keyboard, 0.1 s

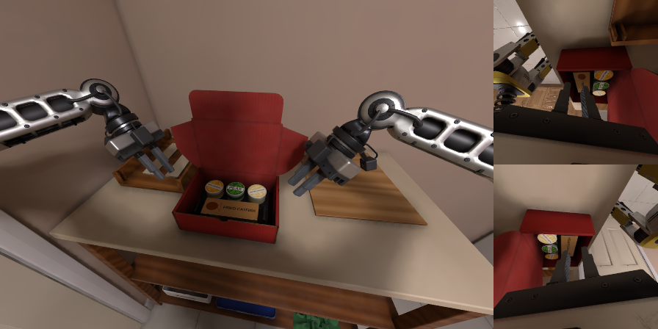R 118 279 275, -56 83 -6, 19 5 -98, 23. L -214 279 327, 51 83 -23, 46 -4 89, 21. Base. Head 10 38. Camera 442, 0 61 79, 100 0 0

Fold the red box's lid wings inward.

R> d7 r5 w3 k7 e7 j3 L> a6 r5 w5 k7 q7 z4
